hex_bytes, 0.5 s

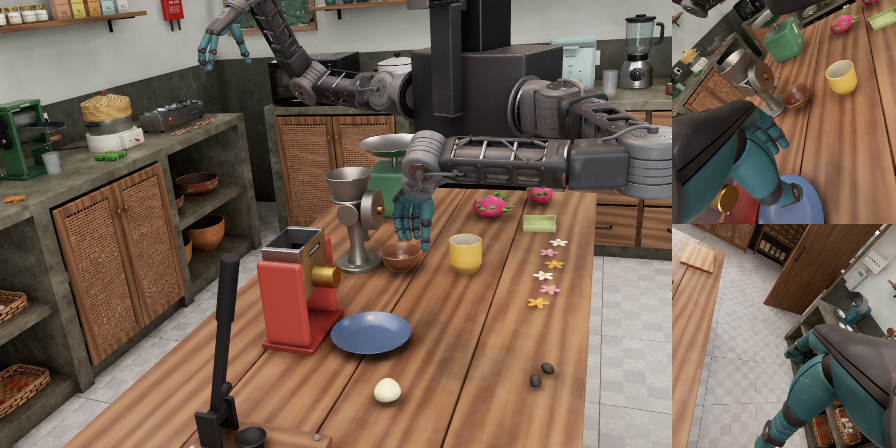R -295 167 1679, 0 100 0, -78 0 -63, 96, tips 15 -12 123, 21 106 124, 4 106 125, -13 107 122. L 123 493 1179, 0 100 -1, 21 -1 -98, 49, tips 15 -15 124, 21 -79 125, 4 -79 125, -12 -79 122. Base. Camera 1548, -3 35 93, 100 9 0

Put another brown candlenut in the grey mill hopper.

800800800800800800000800800800800800800800800800800800800A3FCFEA8E81D80F7D17C6800800800800800800800800800800800800800800800
